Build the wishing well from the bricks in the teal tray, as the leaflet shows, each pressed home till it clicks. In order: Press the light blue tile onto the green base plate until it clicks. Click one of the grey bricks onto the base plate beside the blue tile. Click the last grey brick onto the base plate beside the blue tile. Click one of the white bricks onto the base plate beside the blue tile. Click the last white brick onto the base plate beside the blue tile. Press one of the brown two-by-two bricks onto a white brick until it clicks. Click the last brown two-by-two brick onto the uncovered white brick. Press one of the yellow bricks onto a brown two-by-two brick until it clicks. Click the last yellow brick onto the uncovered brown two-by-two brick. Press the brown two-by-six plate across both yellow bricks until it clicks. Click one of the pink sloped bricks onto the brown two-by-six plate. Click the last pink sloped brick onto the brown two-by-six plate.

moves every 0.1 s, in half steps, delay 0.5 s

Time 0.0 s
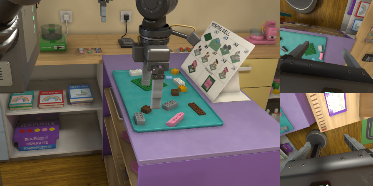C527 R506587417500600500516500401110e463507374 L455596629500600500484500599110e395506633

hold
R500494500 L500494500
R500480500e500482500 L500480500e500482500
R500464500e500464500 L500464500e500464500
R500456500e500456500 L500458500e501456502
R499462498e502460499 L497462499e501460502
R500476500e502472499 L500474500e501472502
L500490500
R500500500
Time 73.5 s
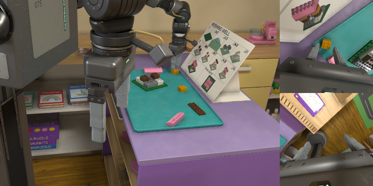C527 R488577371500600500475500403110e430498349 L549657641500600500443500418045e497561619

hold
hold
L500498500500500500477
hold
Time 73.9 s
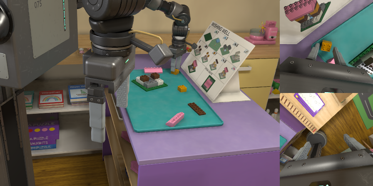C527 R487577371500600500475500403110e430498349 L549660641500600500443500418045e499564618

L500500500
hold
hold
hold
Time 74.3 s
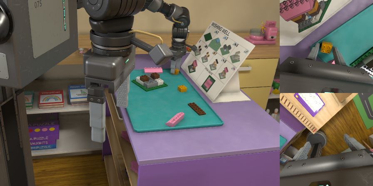C527 R488577371500600500475500403110e430498349 L549663641500600500443500418045e499565617

L499482498
L495462494500504500500
L480450479500510500500
L464448460500514500500
L449454443500518500500
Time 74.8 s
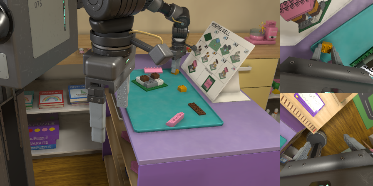C527 R488577371500600500475500403110e430498349 L549663641500600500443500418031e499565617

L444460432498520501500
L440466429498520501500
L440468429498520501500
L439468428498520501500
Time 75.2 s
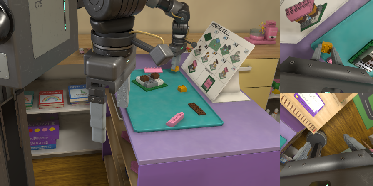C527 R488577371500600500475500403110e430498349 L548657639500600500441500419031e495560621

L439472428499520503500
L446490437499518503500
L457512450499516503500
L476528470
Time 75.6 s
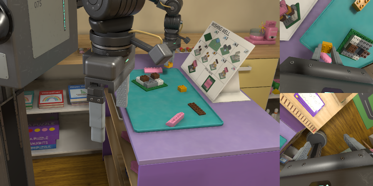C527 R487577371500600500475500403110e430498349 L536648626501600501430501428031e481555631

L491532487498504501500
L496524497
L498512501
hold
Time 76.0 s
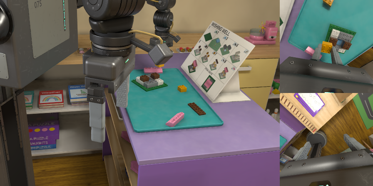C527 R487577371500600500475500403110e430498349 L524643612501600501421501439031e472554635

hold
hold
L502500499
hold
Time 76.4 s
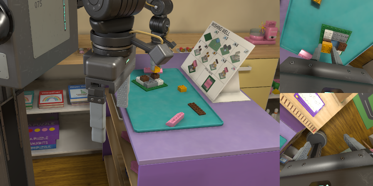C527 R488577371500600500475500403110e430498349 L521648608500600500418500443031e472555635

hold
hold
L500504500
L502510499
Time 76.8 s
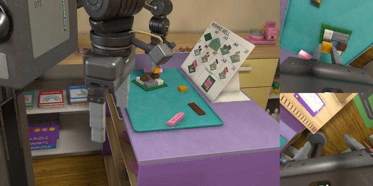C527 R488577371500600500475500403110e430498349 L521649608500600500418500443031e472555635

L502514499
L500512500
L496506502
L495502503
L497502499
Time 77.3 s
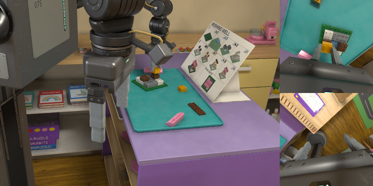C527 R488577371500600500475500403110e430498349 L521649608500600500418500443031e473555635

L503502496
L501502497
L501504502
L499512503
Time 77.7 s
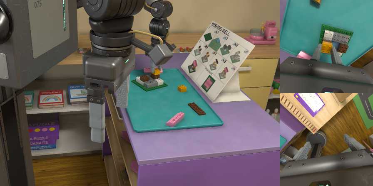C527 R487577371500600500475500403110e430498349 L521651608500600500418500443031e473556634

L501522502
L500522500
hold
hold
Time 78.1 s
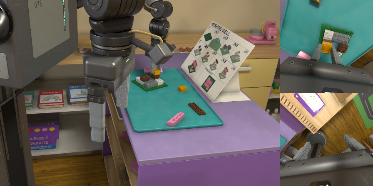C527 R488577371500600500475500403110e430498349 L521651608500600500418500443031e473556634

L500508500
L500502500500500500510
L500500500500500500509
hold
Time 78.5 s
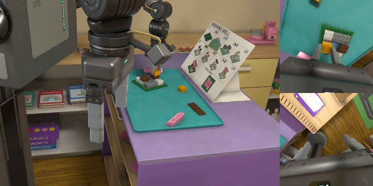C527 R487577371500600500475500403110e430498349 L521652608500600500418500443031e474556634

hold
L500496500
L500480500
L504462496500502500500
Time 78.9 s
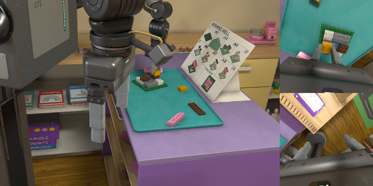C527 R488577371500600500475500403110e430498349 L521652608500600500418500443031e473556634

L527458482500506500500
Re500500500 L554468469500510500506e553486476
L577490457501514502500
L587508450501516502500
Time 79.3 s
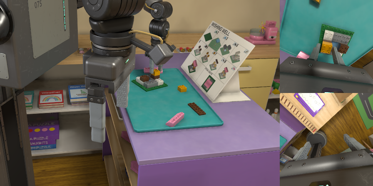C527 R488577371500600500475500403110e430498349 L521652608500600500418500443040e473556634

L588520447500516500500
L586522448499514498500
L574532456500514500500
L558542464500512500500
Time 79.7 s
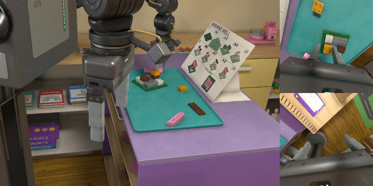C527 R487577371500600500475500403110e430498349 L526644605500600500416500446040e477554633

L533544481501508497500
L513538494
L501522502
hold
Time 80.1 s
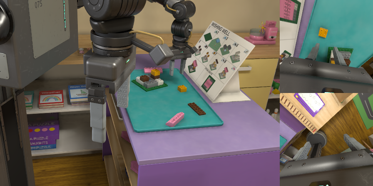C527 R488577371500600500475500403110e430498349 L547648593500600500410500457046e496554621

L498500501500500500500
hold
hold
hold
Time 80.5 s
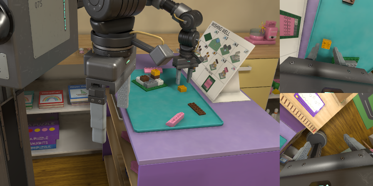C527 R488577371500600500475500403110e430498349 L553656589500600500408500461046e504558613

hold
hold
L500514500
L501528502e507508492
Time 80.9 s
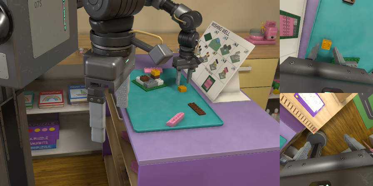C527 R488577371500600500475500403110e430498349 L553657589500600500408500461046e504558613

L499532503
L500524500
L500514500
hold
hold
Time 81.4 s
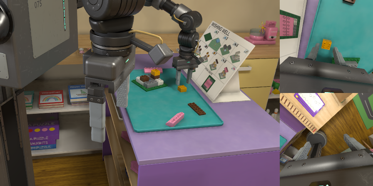C527 R487577371500600500475500403110e430498349 L553658590500600500408500461046e505559612

L499498498500500500477
hold
L500500500
hold
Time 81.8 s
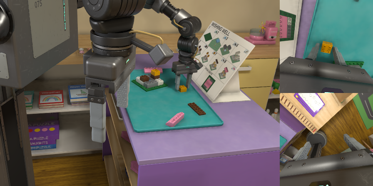C527 R488577371500600500475500403110e430498349 L553663590500600500408500461046e506561611

hold
hold
hold
hold
